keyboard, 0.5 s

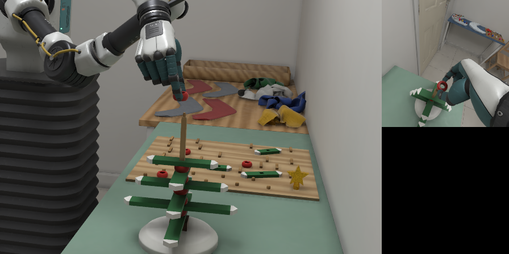R -12 205 976, 34 94 -4, -12 0 -99, 13, tips 16 27 124, 16 65 126, 7 45 63, -10 43 56, -22 42 51. Base. Camera 513, 1 27 96, 100 -5 0

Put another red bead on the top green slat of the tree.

> d5 f29 w1 x13
